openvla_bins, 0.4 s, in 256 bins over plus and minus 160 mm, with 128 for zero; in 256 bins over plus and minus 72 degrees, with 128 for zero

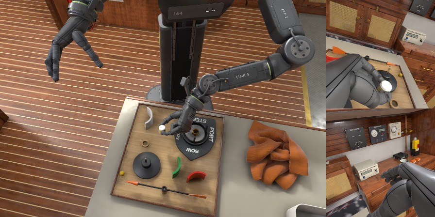R -191 -87 566, 30 94 15, -89 34 -32, 81, tips 13 -10 103, 18 89 104, 3 90 105, -11 90 102, -24 88 86. L 2 66 828, -83 37 41, -11 -84 52, 9, tips 13 -24 104, 13 -53 105, 6 -38 53, -8 -34 48, -18 -34 43. Base. Camera 842, -1 -53 -85

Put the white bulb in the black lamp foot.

128 128 128 128 128 128 255 128 128 128 128 128 128 128 128 128 128 128 128 128 128 128 192 119 131 130 140 148 0 128 128 128 128 128 128 128 128 128 128 128 128 128 127 128 128 128 128
